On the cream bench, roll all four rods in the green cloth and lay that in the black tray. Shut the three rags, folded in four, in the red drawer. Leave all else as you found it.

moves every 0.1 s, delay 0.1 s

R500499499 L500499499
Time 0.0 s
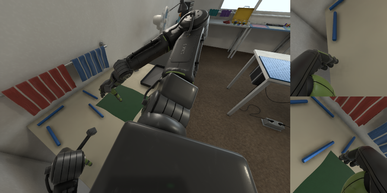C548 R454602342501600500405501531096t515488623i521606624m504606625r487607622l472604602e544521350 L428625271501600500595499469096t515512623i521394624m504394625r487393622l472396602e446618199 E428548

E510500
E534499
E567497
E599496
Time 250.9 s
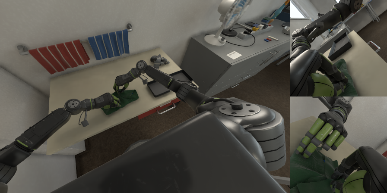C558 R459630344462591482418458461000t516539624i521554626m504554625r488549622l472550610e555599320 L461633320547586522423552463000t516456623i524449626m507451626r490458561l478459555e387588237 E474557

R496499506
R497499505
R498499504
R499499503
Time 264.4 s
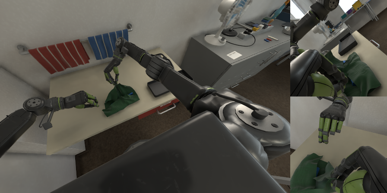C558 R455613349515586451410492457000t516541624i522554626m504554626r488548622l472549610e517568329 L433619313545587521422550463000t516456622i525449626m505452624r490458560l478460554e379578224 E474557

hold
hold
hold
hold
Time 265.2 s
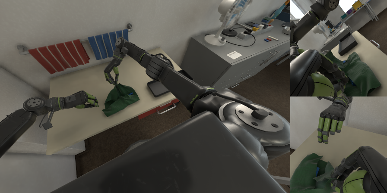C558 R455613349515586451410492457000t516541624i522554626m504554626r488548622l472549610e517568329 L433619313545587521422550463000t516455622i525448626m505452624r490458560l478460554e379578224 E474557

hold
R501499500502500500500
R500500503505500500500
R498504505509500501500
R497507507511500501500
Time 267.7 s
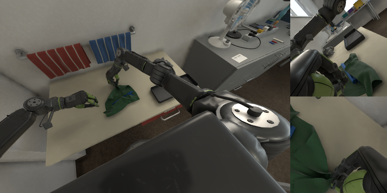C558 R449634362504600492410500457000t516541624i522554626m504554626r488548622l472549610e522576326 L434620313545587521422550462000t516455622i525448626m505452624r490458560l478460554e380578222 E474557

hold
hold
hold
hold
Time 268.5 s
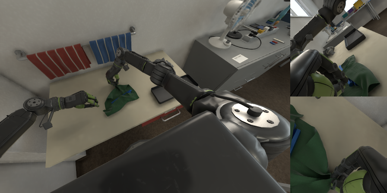C558 R449633362504600492410500457000t516541624i522554626m504554626r488548622l472549610e522576328 L434619313545587521422550463000t516455622i525448626m505452624r490458560l478460554e379578224 E474557

L501499499
L501499500
Lt500502501i499500500
Lt500509502i502489503m501492503r500501502l501501501
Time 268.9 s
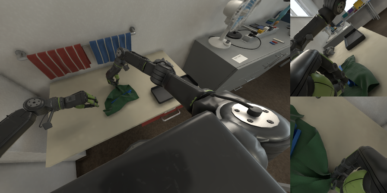C558 R449633362504600492410500457000t516541624i522554626m504554626r488548622l472549610e522577328 L433619313545587521422550463000t516455622i525448626m505452624r490458560l478460554e379578224 E474557

Lt499530505i501469504m500478506r500504522l502505511
Lt498542503i500456500m500460505r497481553l501498536
Lt500544499i498459496m498453499r495446558l496468552
Lt500531497i495475495m499466497r496432538l490436537
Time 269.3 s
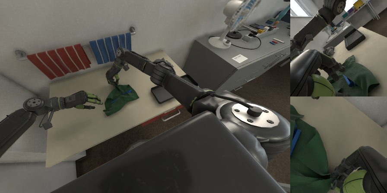C558 R449633362504600492410500457000t516541624i522554626m504554626r488548622l472549610e522577329 L434619313545587521422550463054t515487627i526413629m505423630r489457598l484463578e379578224 E474557

Li496487496r500456512l492443515
Lt500509498m500491498r502482499l500465496
Li499498500r501492498l501486494
Lt500502499i499500500m500497498
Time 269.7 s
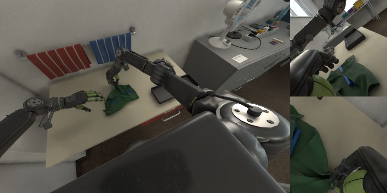C558 R449633362504600492410500457000t516541624i522554626m504554626r488548622l472549610e522577328 L433619313545587521422550463096t515511623i522394624m504395627r488399623l472402605e379578224 E474557

R502497498 Lt499490501i499516501m500510499r500509499l501513504
R503493496499500500500 L501498501t499487501i499516501m500512499l500507504
R504489494497500500500 L501497502500500501500t500484501i500514500m500512500r500512500
R505485491495500501500 L502496503499500502500t500487500i500512500m500512500r500512500l500508502
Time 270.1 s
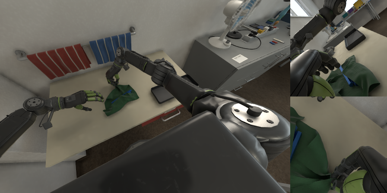C558 R450631361504600491410500457000t516541624i522554626m504554626r488548622l472549610e523577329 L433619313545587521422550463081t515502624i521409625m504404625r488405621l472406607e379578224 E474557

R507481488493500500500 L502496504t500487500i500506500m500512500r500513500l500509502
R509478485491500499500 L501495505500500502500t500493500i500506500m500512500r500506500l500511502
R508477483489499499500 L501495505499500502500t500495500i500503500m500505500r500505500l500500499
R509478483488499498500 L501495506499500502500t500499500i500501500m500499500l499500498
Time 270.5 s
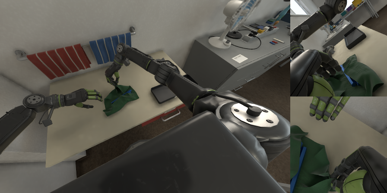C558 R452623355504598480410495457000t516541624i522554626m504554626r488548622l472549610e527577330 L433618315543588520420547462057t515489624i521417625m504417625r488417621l473419611e379577226 E474557

R509480483487499497500 L501495506499500502500t500492500i500504500m500501500l499498498
R508482484486499496500 L502495505499500502500t500498500i500502500m500501500
R507486486486499495500 L502495505499500502500t500492500i500505500m500504500
R506490488488499495500 L501496504500500502500t500502500i500499500m500502500
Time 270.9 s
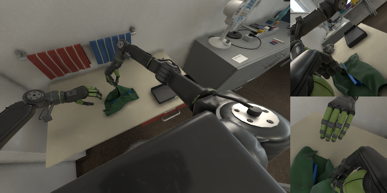C558 R455615348510592461410491458000t516541624i522554626m504554626r488548622l472549610e528576331 L433616318540590519419544461050t515484624i521421625m504418625r488419621l472417609e379575229 E474557

R504494492491499496500 L501496503500500502500m500501500
R503497494493499497500 L501496502t500504500
R502498496495499498500 L501497501
R502499498
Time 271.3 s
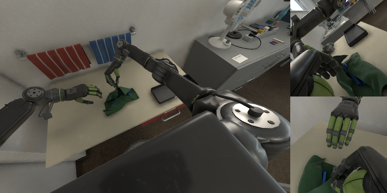C558 R457613344515585450410491457000t516541624i522554626m504554626r488548622l472549610e524575330 L433615319538590518418543461051t515486624i521420625m504420625r488419621l472417609e379574231 E474557

L501499500
hold
hold
hold
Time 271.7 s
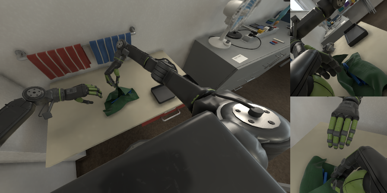C558 R457613344516584449410491457000t516541624i522554626m504554626r488548622l472549610e523574330 L433615320538590518418543461052t515486624i521420625m504420625r488419621l472417609e379574231 E474557

R502498499500502501500
R502498498500504502500
R502498498500506503500
R502497498500507504500
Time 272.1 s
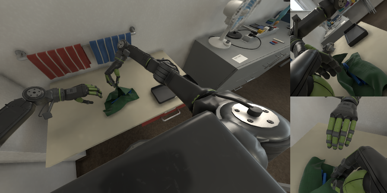C558 R457613344512585448409489461000t516541624i522554626m504554626r488548622l472549610e525576330 L433615320539590518418543461052t515486624i521420625m504420625r488419621l472417609e379574231 E474557

R503497498500509505500
R503497497500510505500
R503497497499510506500e524513499
R502496497499510506500
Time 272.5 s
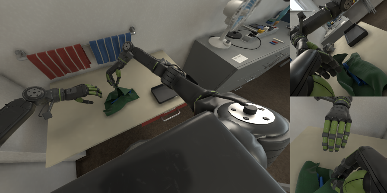C558 R457612343499585447405483474000t516541624i522554626m504554626r488548622l472549610e535582330 L433615320539590518418543461052t515486624i521420625m504420625r488419621l472417609e379574231 E474557

R502496497499511506500
R502496497499511506500
R502497497500511506500
R502497497500510506500
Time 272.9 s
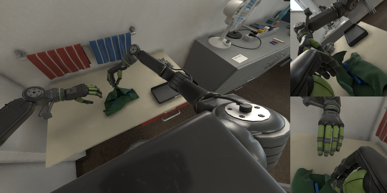C558 R457610342483584448404474489000t516541624i522554626m504554626r488548622l472549610e545588328 L433615320538590518418543461052t515486624i521420625m504420625r488419621l472417609e379574231 E474557

R502497497499509505500
R502497498499508504500
R501498498500506503500
R501498498500504503500
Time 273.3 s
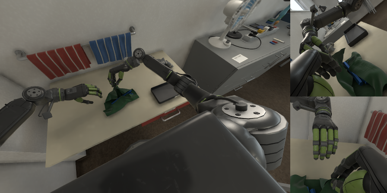C558 R457610341471582451405468502000t516541624i522554626m504554626r488548622l472549610e552593325 L433615320538590518418543461052t515486624i521420625m504420625r488419621l472417609e379574231 E474557

hold
R501499499500501500500
hold
hold
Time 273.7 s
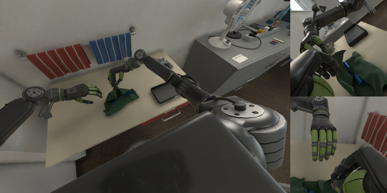C558 R456609341468581452406466505000t516541624i522554626m504554626r488548622l472549610e554594324 L433615320538590518418543461052t515486624i521420625m504420625r488419621l472417609e379574231 E474557

hold
hold
hold
hold
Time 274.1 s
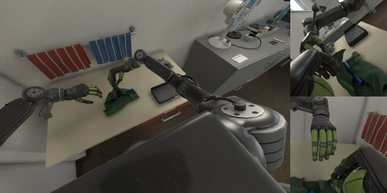C558 R457610341468581452406466505000t516541624i522554626m504554626r488548622l472549610e554594324 L433615320538590518418543461052t515486624i521420625m504420625r488419621l472417609e379574231 E474557

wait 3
R500499499501498499500 L502499500t500496500i500504500m500503500r500504500l500503500
R500499500502496498500 L502500501t500495500i500505500m500505500r500505500l500505500
R499499501504494496500 L503501502t500495500r500505500
R499500501505492495500 L504501503t500496500i500505500m500505500r500505500l500505500
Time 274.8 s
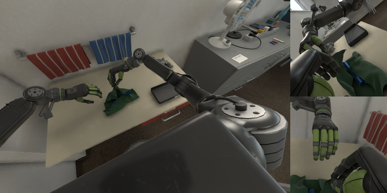C558 R456610342472583452405468500000t516541624i522554626m504554626r488548622l472549610e553593325 L433615320538590519418543461045t515483624i521424625m504423625r488423621l472421609e379575232 E474557

R498500501506490494500 L505501503t500496500i500505500m500505500r500505500l500505500
R498502502507489493500 L505502504m500505500r500505500l500505500
R497503504507489492500 L505502504t500496500i500504500m500505500r500505500l500505500
R497504505508489492500 L505502504t500496500i500504500m500505500r500505500l500505500
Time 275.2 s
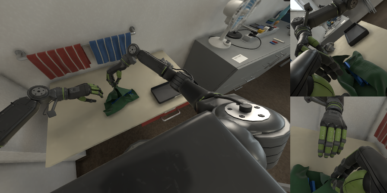C558 R456611343487589457404478483000t516541624i522554626m504554626r488548622l472549610e546588328 L435616322538590518418543461035t515479624i521429625m504429625r488429621l472427609e380576234 E474557

R496505505509489493500i498486495 L505502504t500496500i500504500m500505500r500505500l500505500
R496507506509490494500 L506502504t500496500i500504500m500505500r500505500l501505500
R496509507509490494500 L506502504t500496500i500504500m500505500r500505500l501505500
R496510508510490494500m500493497r500499500 L506502504500500501500t500496500i500504500m500505500r500505500l500505500
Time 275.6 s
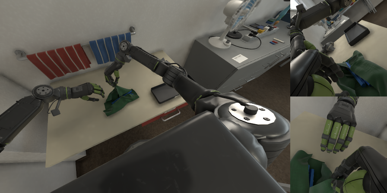C558 R455615346503595468406492466000t516541624i520554626m504554625r488548622l472549610e537581331 L438618324539590518418543461025t515474624i521434625m504435625r488435622l472433609e381577236 E474557

R495510507511490495500 L505502504t500496500i500504500m500505500r500505500l500505500
R495510507511490496500 L505502505t500495500i500504500m500505500r500505500l500505500
R496511508512491499500 L506502504t500495500i500504500m500505500r500505500l500505500
R497513509513492501500 L506502504t500495500i500505500m500505500r500505500l500505500
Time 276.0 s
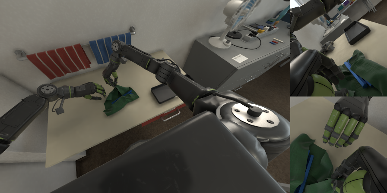C558 R453620351514598485413505452000t515541624i520554626m504553626r488547622l472549610e528576331 L439619326538591518418542461015t515469624i521438625m504441625r488441622l472439609e382577238 E474557

R496517511511494503500 L505502504t500495500i500505500m500505500r500505500l500505500
R495520513509496505500 L506502504t500495500i500505500m500505500r500505500l500506500e503499508
R495520513505499507500 L505502504t500495500i500505500m500505500r500505500
R496517511502502508500 L504500504500500500500t499495500i500505500r500503500
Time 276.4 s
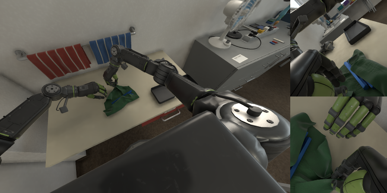C558 R450628357509600500416508446000t515541624i520555626m504553626r488547622l472549610e525577330 L442621328538591518418542461003t516463625i521444625m504447626r488447622l472445609e384578241 E474557

R498514509500503507500 L504500502t499495500i500505500
R500509506500503505500 L503500501t500498499i500501499
R500503502 Lt501491497i500505498m500502499
R501501500 L501499500t502484494i499509497m500504498
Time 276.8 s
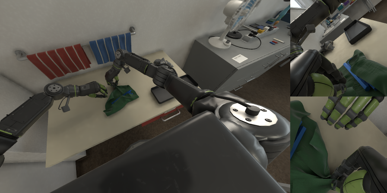C558 R448634360500600500414500449000t515541624i520554626m503554626r488547622l472549610e525580328 L442622329538591518418542461000t515460624i521448625m504450626r488449622l472447609e384578242 E474557

Lt502483494i499510497
Ri500486494 Lt501494498i499505498m500501499
Lt501499500i500503499
hold
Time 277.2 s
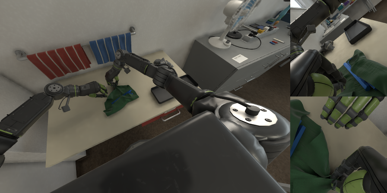C558 R448634360500600501414500449000t516541624i521554626m503554626r488547622l472549610e525580328 L442622329538591518418542461000t514457624i521448626m504450625r488449622l472447609e384578242 E474557

Rt502519492 Lt501498499m500501500
Li500503499
R501498499499500501500 L503499501500498500500
R501498500499501502500 L504499502500495500500
R502499500499501503500 L506501504500492500500
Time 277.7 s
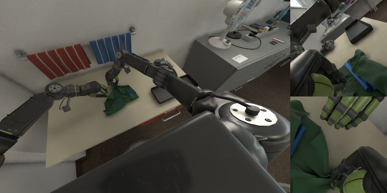C558 R448634360499600500414499449000t516542624i522554626m503554626r488547622l472549610e525580328 L443621330538591519419542459000t515458624i521448626m504451625r488449622l472447609e384578242 E474557

R503499499498501504500 L509502506500489500500
R502498499497501505500 L511505508500487500500
R502498500497501506500 L512507509500485500500
R502499500497501506500 L514509510500485500500
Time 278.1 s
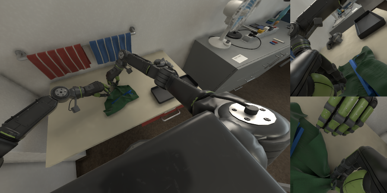C558 R448634360493600496413492451000t516542624i522554626m503554626r488547622l472549610e527582328 L446624333534591525427542446000t515458624i521448626m504451625r488449622l472447609e384578241 E474557

R502499500497501506500 L514511510501485500500e500489511
R502499499497501505500 L513510508501487500500e500485514
R502499499498501504500 L510507506500490500500e501488513
R502499499498501503500 L510507505500492500500e504499509
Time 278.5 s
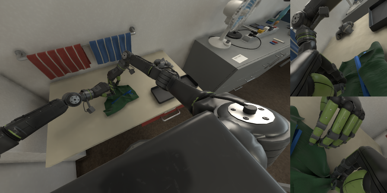C558 R448634360485598492414483453000t516542624i522554626m503554626r488547622l472549610e528584327 L451628338528591531440542432000t515458624i521448626m504451625r488449622l472447609e384574245 E474557

R501499500498501503500 L509508505500493500500e507512504
R501499499498501504500 L509512504500493499500e511524499
R501499499498501504500 L506514503500494500500
R501499499499501503500 L503512501
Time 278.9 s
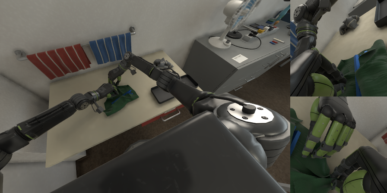C558 R449634360479597489414477455000t516542624i522554626m503554626r488547622l472549610e530585327 L455634340525591534447542426000t515458624i521448626m504451625r488449622l472447609e387579247 E474557

R501499499499501502500 L501508500
Lm500502500r500502500l500501500
R501499499 Lt501491497i499506498m501504499r500504500l500504500
Lt502484494i499510496m501506498
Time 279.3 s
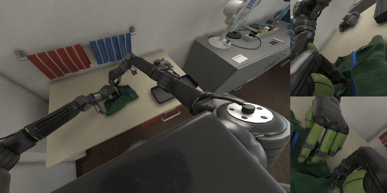C558 R448634360477597488414474456000t516542624i522554626m503554626r488547622l472549610e530586327 L455636341524591534448542425000t515458624i521448626m504451625r488450622l472448609e389583246 E474557

Lt503480492i499512495m501506497
hold
hold
L498499500
L494499502m500506497
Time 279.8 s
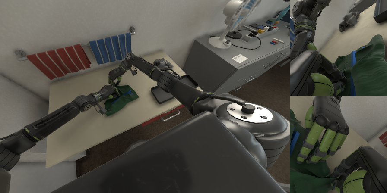C558 R448634360477597488414474456000t516542624i522554626m503554626r488547622l472549610e530586327 L455637341524591534448542425000t515455623i523449626m505452625r488453622l472451609e389583246 E474557

L490499504
L488499504
L487499505
L489499505500500499500i497512495
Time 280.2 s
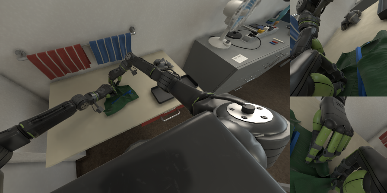C558 R449634360477597488414474456000t516542624i522554626m503554626r488547622l472549610e530586327 L450637342524591534448542425000t515455623i523449626m504453625r488453622l472451609e387578248 E474557

L488498506t502483492
L483498507
L480498507500500501500
L482500505
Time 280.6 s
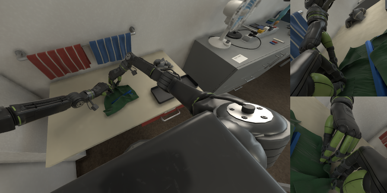C558 R448634360477597488414474456000t516542624i522554626m503554626r488547622l472549610e530586326 L443637346525591535448542426000t514454623i521448626m504453625r488453622l472451609e388558259 E474557

L481500506e506490509
L481499506e504496506
L482499506e504497505
L485499506e504500505
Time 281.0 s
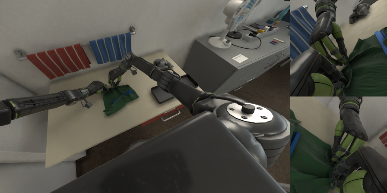C558 R449634360477597488414474456000t516542624i522554626m503554626r488547622l472549610e531586327 L434636349524591535448542426000t514454623i521448626m504453625r488453622l472451609e390552263 E474557

L487500505e503502503
L490500502e501503501
L494499501
Lt502489496i499510496m501501498r500496500l500496500
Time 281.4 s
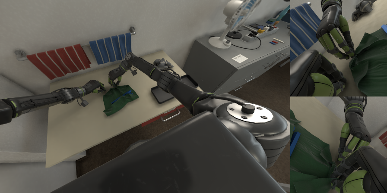C558 R449634360477597488414474456000t516542624i522554626m503554626r488547622l472549610e530586326 L429637351524591534448542425000t514454623i521448626m504453625r488453622l472451609e390552264 E474557

L500498500
Lt502488495
Lt502489496i499509497
Lt501497498i500505498m499501499
Lt500501500i500503499m499500500
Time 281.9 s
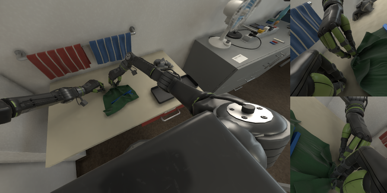C558 R449634360477597488414474456000t516542624i522554626m503554626r488547622l472549610e530586326 L428637351524591534448542425000t515455623i521447626m505451625r488449622l472447609e391552264 E474557

Lm499499500
Rt501518492i498487495r500501500
Rt500509496i498494497m501499498r499506500l499505500 Lt500499499
Rt499495499i499506499m500507499r499517502l498514501 Lm500501500
Rt499487501i500511500m500512500r500517500l499517501
Rt499485501i500512499m500511500l500511500 Lm501501500
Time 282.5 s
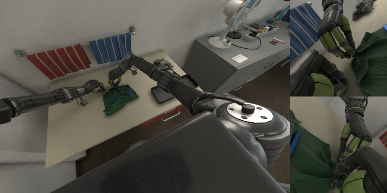C558 R449634360477597488414474456000t516541623i521555626m504556625r487553622l471554610e530586326 L428637351524591534448542425000t514457623i522448626m503450625r488449622l472447609e391552264 E474557

Ri500508500r501506499l501505499
Rt500496501i500503500m500502500l501504499
hold
Rt500501500i500499500
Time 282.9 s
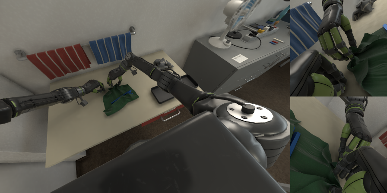C558 R449634360477597488414474456024t515527624i521566625m504566625r488566622l472566610e530586326 L428637351524591534448542425000t514458623i522448626m504450625r488449622l472447609e391552264 E474557

hold
hold
hold
hold
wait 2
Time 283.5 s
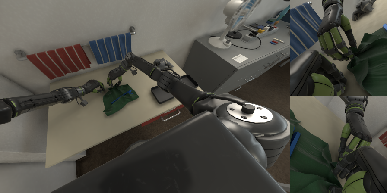C558 R449634360477597488414474456023t515528624i521566625m504566625r488566622l472569609e530586326 L428637351524591534448542425000t514458623i522448626m504450625r488449622l472447609e391552264 E474557

R501498498
hold
Lt501497500
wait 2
R501495500 L501498498
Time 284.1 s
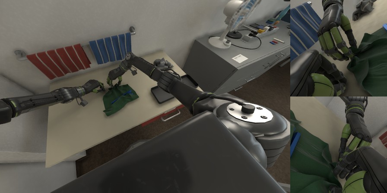C558 R449634360477597488414474456023t515528624i521566625m504566625r488566622l472569609e531586326 L428637351524591534448542425000t515457624i522448626m504450625r488449622l472447609e391552264 E474557

R501490502 L501496498t500498499
R501485504500501500500 L501493498500501500500e498500498
R502481505500502500500 L501491497500502500500
R506478505500504501500e512494506 L502489496500502500500
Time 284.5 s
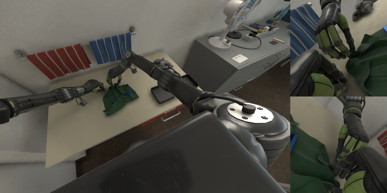C558 R449630361477597488414474457023t515528624i521566625m504566625r488566622l472569609e531585327 L428635351524591534448542426000t515457624i522448626m504450625r488449622l472447609e390552263 E474557

R511477504500507501500 L502487496500502500500
R518482501499510502500 L502487496500502500500e497495497
R521487496499512504500 L502488496500502500500
R523491492499513505500 L502488496500502500500
